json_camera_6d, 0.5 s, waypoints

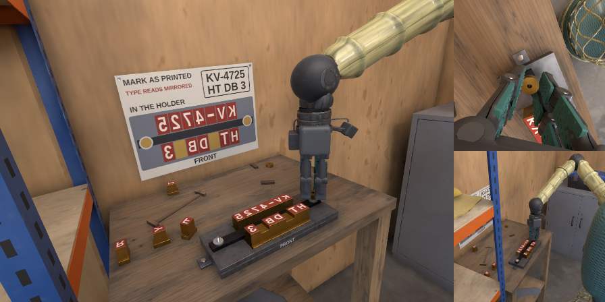R 190 82 492, 11 94 31, -27 33 -90, 23. Base. Camera 316, -11 -94 -32
{"arm": {"position": [0.190, 0.082, 0.492], "rotation": [0.956, -0.009, -0.294, -0.275, 0.331, -0.903], "gripper": 0.023}, "base": [0.000, 0.000, 0.000]}

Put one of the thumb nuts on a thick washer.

{"arm": {"position": [0.191, 0.087, 0.494], "rotation": [0.994, -0.113, 0.006, 0.042, 0.313, -0.949], "gripper": 0.000}, "base": [0.000, 0.000, 0.000]}
